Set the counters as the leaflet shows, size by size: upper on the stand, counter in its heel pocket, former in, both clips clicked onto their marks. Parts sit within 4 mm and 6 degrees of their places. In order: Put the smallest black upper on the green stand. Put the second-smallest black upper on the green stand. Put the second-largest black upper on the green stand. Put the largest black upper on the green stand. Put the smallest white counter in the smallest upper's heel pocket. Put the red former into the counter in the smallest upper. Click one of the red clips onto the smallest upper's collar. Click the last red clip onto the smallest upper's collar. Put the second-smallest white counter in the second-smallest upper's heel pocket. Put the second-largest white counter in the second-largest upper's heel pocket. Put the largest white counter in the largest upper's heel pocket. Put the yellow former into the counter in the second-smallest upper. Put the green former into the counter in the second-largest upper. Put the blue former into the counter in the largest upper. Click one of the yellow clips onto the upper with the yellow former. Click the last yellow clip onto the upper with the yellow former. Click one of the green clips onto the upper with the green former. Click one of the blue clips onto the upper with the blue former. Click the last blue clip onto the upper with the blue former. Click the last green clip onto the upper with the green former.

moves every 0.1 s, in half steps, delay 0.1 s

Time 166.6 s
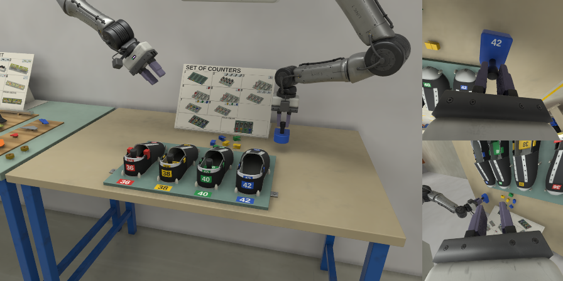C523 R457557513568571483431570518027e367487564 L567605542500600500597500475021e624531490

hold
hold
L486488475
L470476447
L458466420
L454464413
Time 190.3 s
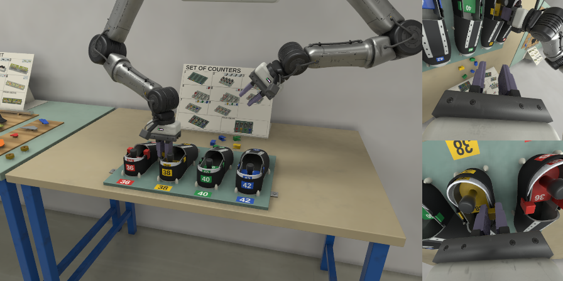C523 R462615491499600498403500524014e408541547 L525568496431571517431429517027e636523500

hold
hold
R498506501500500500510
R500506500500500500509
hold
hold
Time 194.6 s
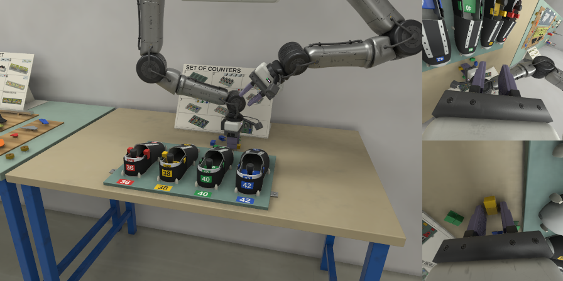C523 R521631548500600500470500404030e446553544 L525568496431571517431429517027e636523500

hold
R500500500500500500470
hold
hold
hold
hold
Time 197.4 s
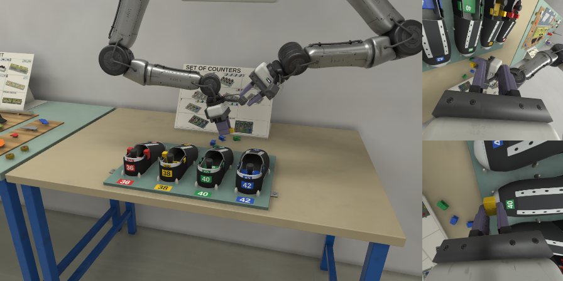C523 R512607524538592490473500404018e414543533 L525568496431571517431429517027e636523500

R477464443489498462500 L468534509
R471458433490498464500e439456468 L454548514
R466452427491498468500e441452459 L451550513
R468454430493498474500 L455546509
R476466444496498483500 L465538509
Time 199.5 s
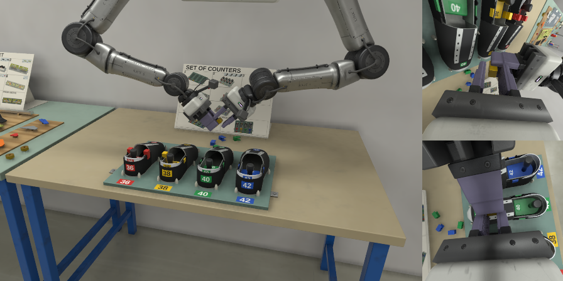C523 R503592501569571483476500403018e396530523 L506587501432571518431430517027e617540506

L500500500
hold
hold
hold
hold
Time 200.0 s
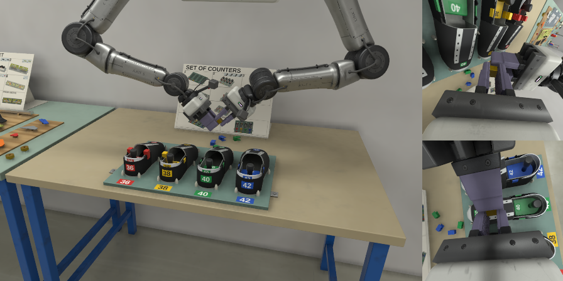C523 R503592501569571483476500403018e396530523 L506587501432571518431430517014e617540506

hold
hold
hold
R500500500500500500512
hold
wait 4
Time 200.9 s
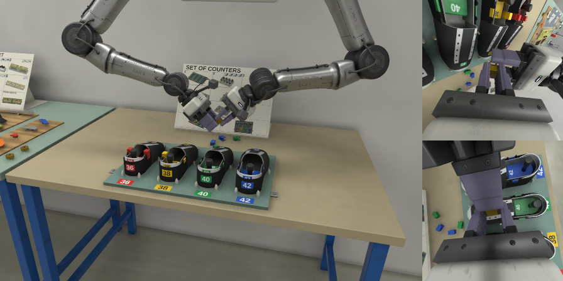C523 R503592501569571483476500403030e396530523 L506587501432571518431430517014e617540506

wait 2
R487486503
R472472508 L502498499
R464466510 L512484495499500498500
R468468515 L519472489499500496500
R482486528500498503500 L501480480498500491500
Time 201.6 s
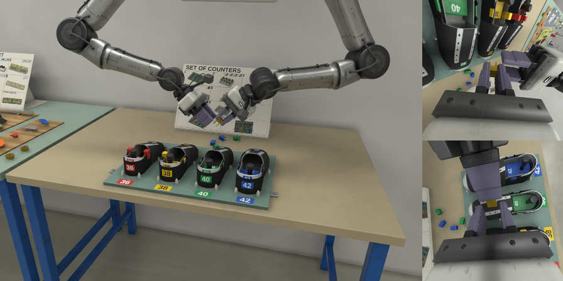C523 R497587503569571483476500403030e390524525 L507585500432572517431430517014e619538505

R497510545502496506500 L466502476496500483500
R516536565505492512500 L431526475491500465500
R531550576504488517500 L416542472486500446500
R541552581504484523500 L414550471481500435500
R541548575504480526500e560548496 L420552474480500430500e321534470
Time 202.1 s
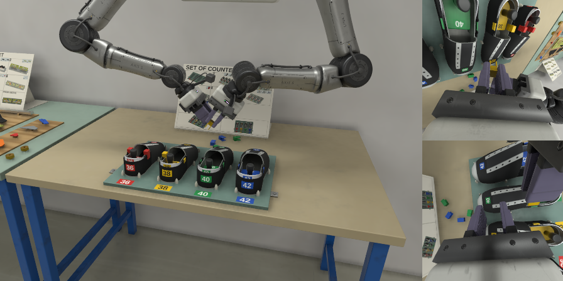C523 R500593518562578489483500402030e396532531 L495590493457589512413455522014e590550502

R540542568504478529500e564544485 L424558476482500436500
R537534561502480530500e566542485 L431564478485500449500
R541524557501478531500 L453568488487494466500
R534526558500478534500 L479560497494498484500
R537524555501478531500 L499536498
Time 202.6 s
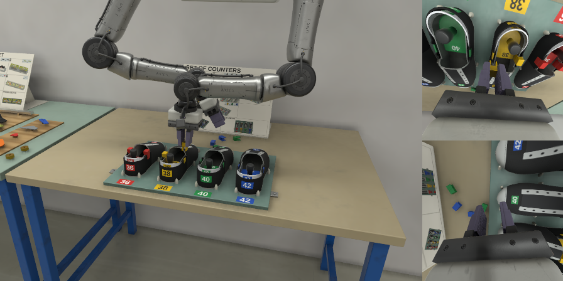C523 R508602534544590499499500400030e410541529 L478604488499600500403499524014e560551497

R537522555499478530500
R539522561498480531500 L500502500
R545520567496480530500
R553518573495480528500
R554518578495482525500e605522533
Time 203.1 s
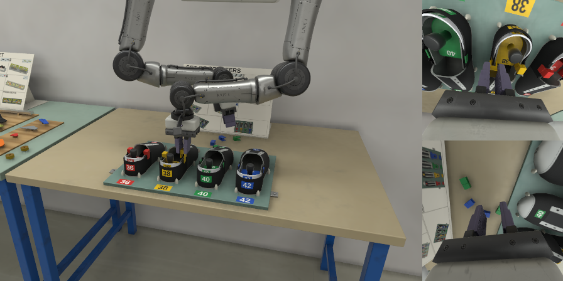C523 R519608550517598503518500402030e432550531 L478609488501600500403501524014e558551497

R557520578496486520500e599516539 L501500502
R550524568496490514500e585510540
R532534544498494510500
R513538518
R500528503
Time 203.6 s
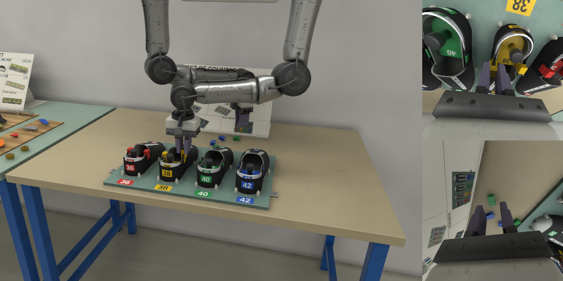C523 R532616568500600500530500405030e456554542 L478609488501600500403501524014e558551497

hold
hold
hold
L500502500
L498508501
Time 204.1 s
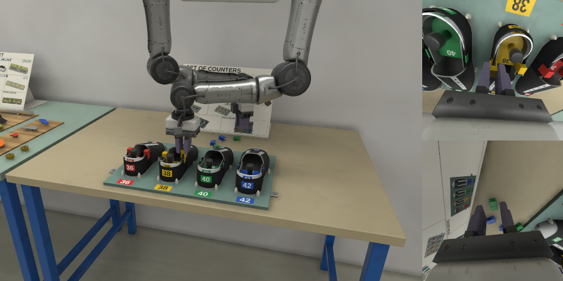C523 R531618568500600500530500404030e456554542 L478609488501600500403501524014e558551497

L497514503500498500500
L498520501
L500522500
L502524499
L500524500
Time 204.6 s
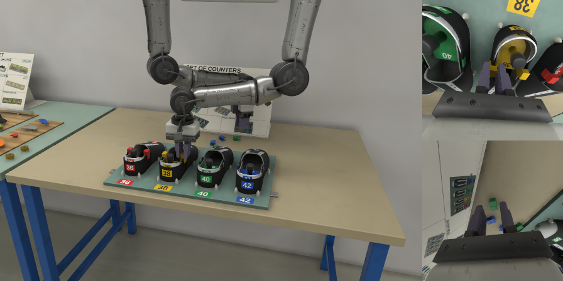C523 R531618568500600500530500404030e456554542 L478614488501600500403501523014e557551498

L500526500
L500526500
R498500501
hold
hold
hold
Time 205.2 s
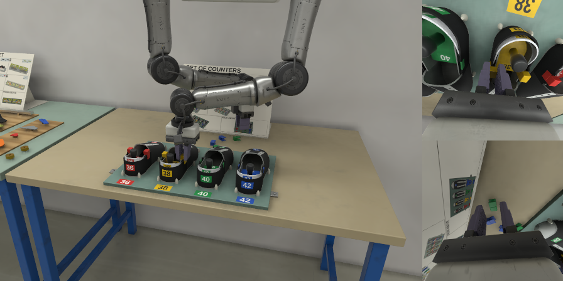C523 R532618568500600500530500404030e456554542 L478615488501600500403501523014e556551498

L500514500
L500506500
L500500500
L500496500
L500494500
L500494500
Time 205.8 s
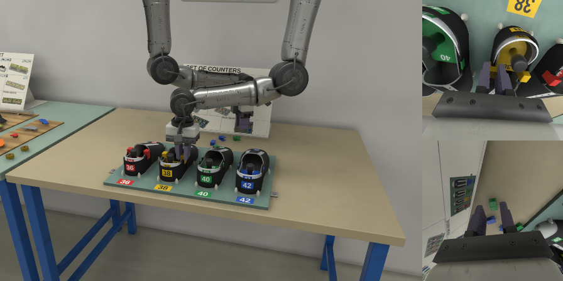C523 R531618568500600500530500404030e456554542 L478614488501600500403501523014e557552498

hold
L498498501
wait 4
L500504500
L500510500
L500508500
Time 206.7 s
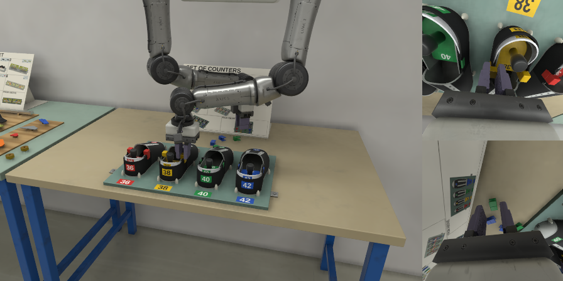C523 R531618568500600500530500404030e456554542 L478614488501600500403501523014e557551499

hold
hold
L500506500500500500510
L500506500500500500509
hold
hold
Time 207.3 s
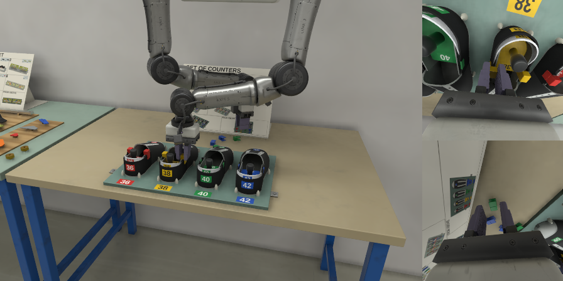C523 R531618568500600500530500404030e456554542 L478615488501600500403501523023e556551499

L500500500
hold
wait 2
R500520500
R498542501500498500500
R498550501
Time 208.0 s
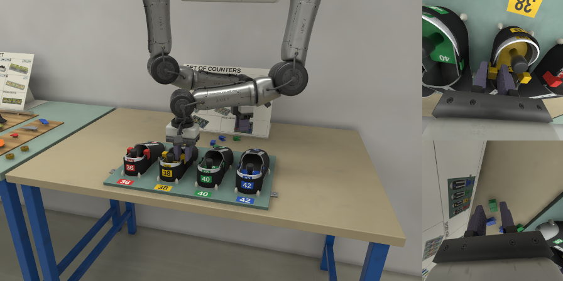C523 R531623568500600500530500405030e457554543 L478615488501600500403501523023e556551499

R498548501
R500538500
R502528499
R502514499
R500504500
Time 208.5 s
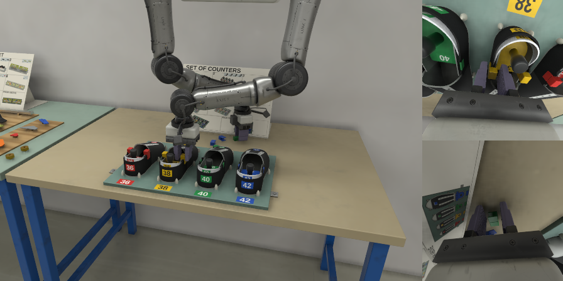C523 R531631568500600500530500405030e459554544 L478615488501600500403501523023e556551499

hold
R498500501500500500471
hold
hold
hold
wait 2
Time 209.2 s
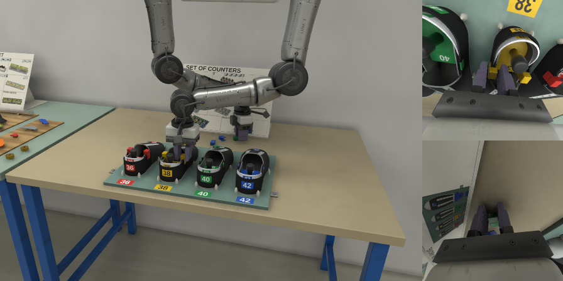C523 R531631568500600500530500405018e459554544 L478615488501600500403501523023e556551499

hold
hold
R500498500
R500490500
R500480500
R500470500e492500491
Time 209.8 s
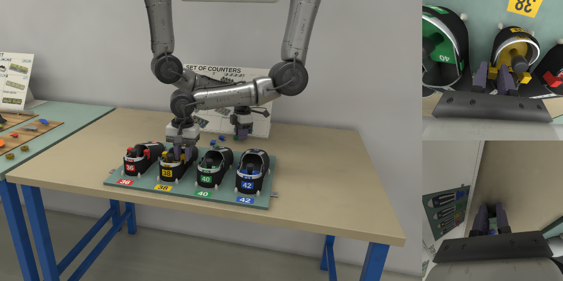C523 R531629568500600500530500405017e459554544 L478615488501600500403501523023e556551499

R500464500e491500489
R502462499e491500492
R500466500e492500497
R500480500
hold
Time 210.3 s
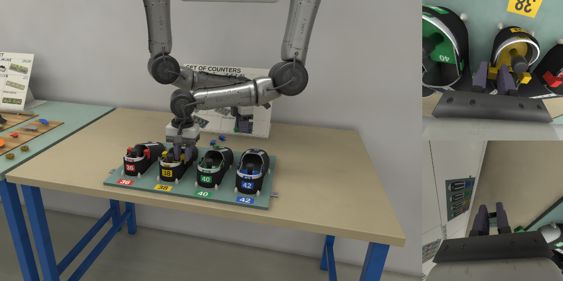C523 R531621568500600500530500405017e456554542 L478615488501600500403501523023e556551499

hold
hold
R474490485498490504500
R446478468497476508500
R423470453493458514500
R417468450489444518500e445492452
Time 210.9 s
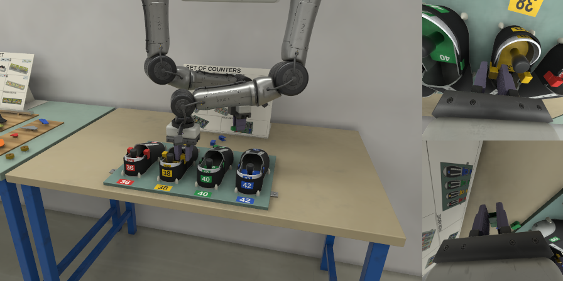C523 R524618564497600498541500409017e449553535 L478615488501600500403501523023e556551499

R424470452486436520500e450492469
R432474458483432520500e453492488
R442476460479430518500e453492501
R449478465479430515500e453492509
R454480468476430512500e448490510
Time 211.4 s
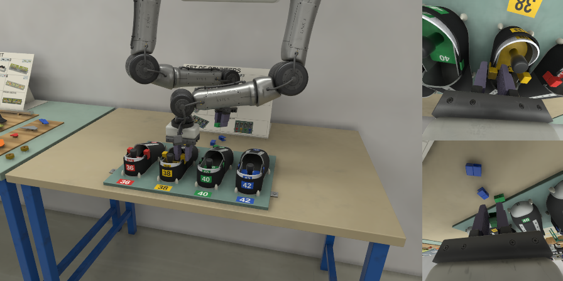C523 R508611553488597481582499443017e439551531 L478615488501600500403501523023e556551499

R457480468474432509500e441488508
R458478467473432505500e433482508
R461478467473430502500e424476507
R460478469473430499500e413466506
R458478467475432495500e405456506 L500496500
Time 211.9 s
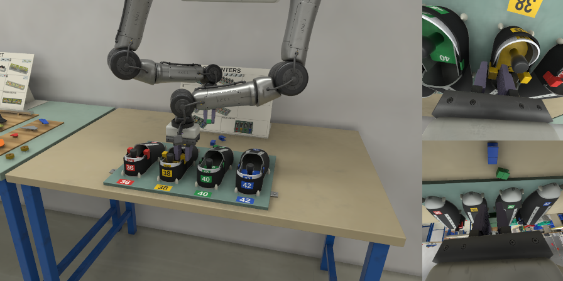C523 R496605543505588453600499509017e418545533 L478615488501600500403501523023e556551499

R454476465475432492500e393444505 L500478500
R447472463475432490500e386430506 L500456503500502503504
R436466460478434487500e377410508 L506438513503508513500e538502491
R430464455483442486500e381398518 L515430529508514522500e560504496
R435468458487456488500e406406528 L526432552516522537500e588504504
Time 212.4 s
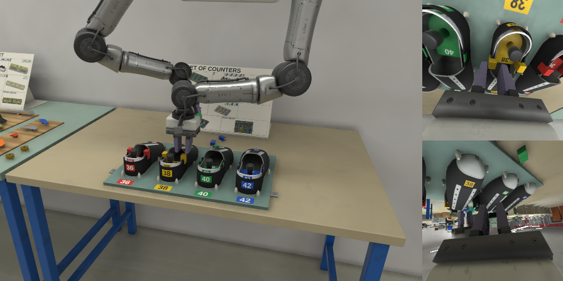C523 R482597533542575450577500564017e388525535 L478605490494600501404494527023e564552498

R450474469492472491500e435428532 L530436569522530550500
R473486484496486495500e466460522 L531436573526536557500
Re489486509 L525430566530536559500
L518420564532534552500
L511418565531528542500
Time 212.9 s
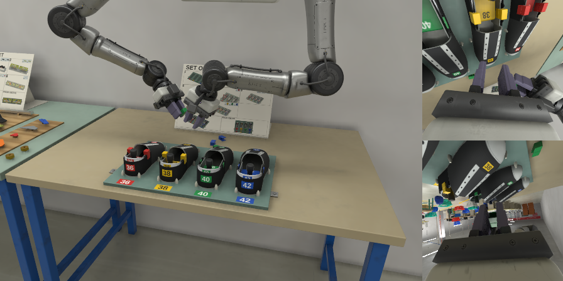C523 R473593527555570455564500577017e380515539 L485587507455585528428447545027e588550498

L498442559522520529500
L485476550513512515500
L473510539
L471530530
L480526517501500502500
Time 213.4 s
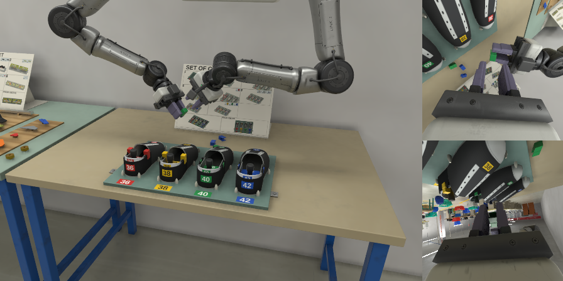C523 R473593527555570455564500577017e380516539 L481579519446571545444430545027e588550501

hold
hold
hold
hold
L491512511497500500500
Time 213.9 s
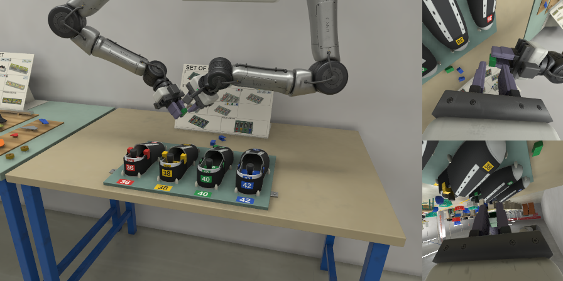C523 R473593528555570455564500577017e380516539 L480582521446571545445429544027e587551502

L482526518496500498500
L479530521
L482524516
L491514508
hold
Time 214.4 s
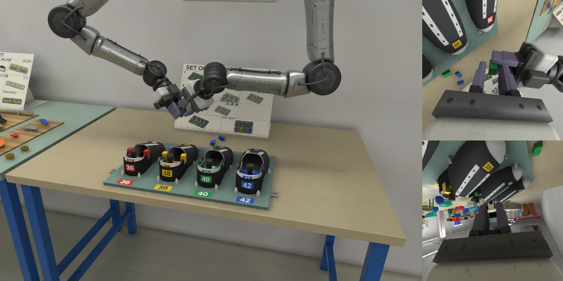C523 R473593527555570455564500577017e380516539 L476587524446572544444430546027e583552505

hold
L500500500500500500473
hold
hold
hold
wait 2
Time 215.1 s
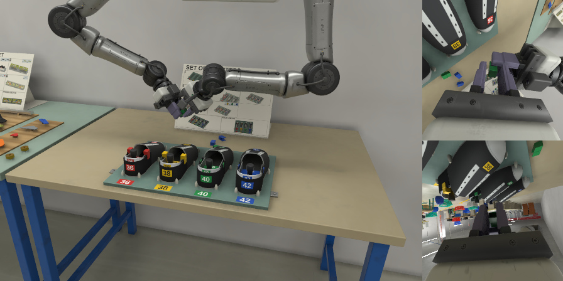C523 R473593527555570455564500577017e380516539 L476588525446572544444431546016e582552505

hold
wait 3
R500500500500500500513
hold
hold
hold
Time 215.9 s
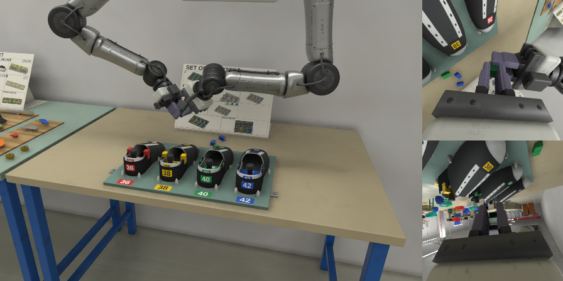C523 R473593527555570455564500577022e380516539 L476588525446572544444431546014e582552505

hold
hold
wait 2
R489484509e487484522 L511488491499500498500
R479470518e476468542 L521480479497498497500
R473466523501504502500e475464545 L527496464493494492500
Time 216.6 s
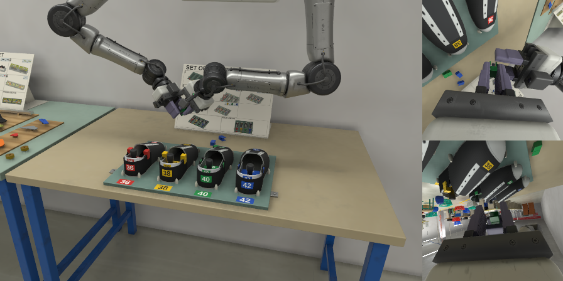C523 R471590529554571455564500577030e377513543 L478585523447573543443432546014e584551504

R474470519501512502500e482472537 L528524450490490485500
R481478514505536503500e499496535 L529548436481482474500
R485488513508558506500e516520537 L528560431473474463500
R493496514511570506500e531540536 L528558431471468454500
R496500511512574508500e542552533 L525550428471466448500
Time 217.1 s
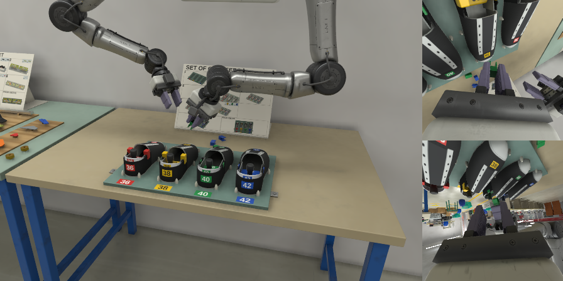C523 R466585533537574444584499554030e376511551 L485595509459588524424453545014e586551503

R498502510514576504500e547554530 L524540421476468447500
R498504510514574504500 L525532415478470450500
R498506510514574501500 L523522419485476461500
R499504508514574501500 L518516432491484474500
R501504510514574498500 L510522457495492485500
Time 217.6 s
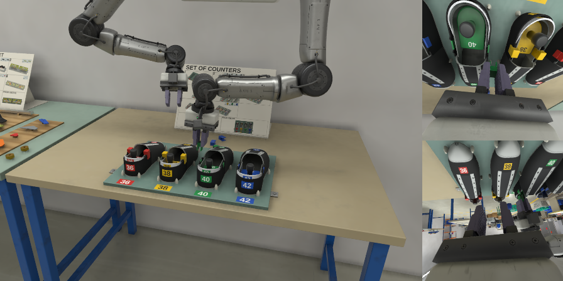C523 R465586536495582444600499490030e388523560 L491604489496600501404496527014e575552500

R501504510513574497500 L506532482499496493500
R500504513513574494500 L500524497
R502504511512574492500e540526521
R502504509511574491500
R502504509508572491500
